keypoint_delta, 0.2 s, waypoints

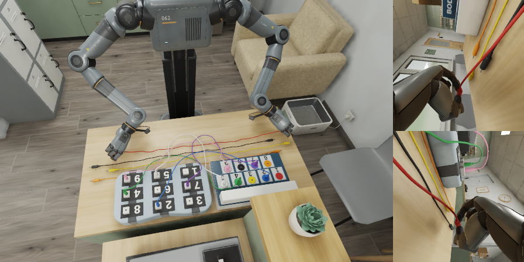R -374 897 447, -72 68 -16, -1 -24 -97, 0, tips 16 34 107, 25 57 109, 6 44 68, -13 40 60. L 492 900 595, 72 68 8, -33 24 91, 0, tips 16 -35 107, 25 -57 109, 6 -44 67, -13 -40 59. Base. Camera 945, 2 84 54, 100 -3 0

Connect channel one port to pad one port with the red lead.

R515440493529525502524524503t503507498i499492496m500500497r500500498 L507440482470526493474525495t502493497i499508495m500500497r500500499 B500500500
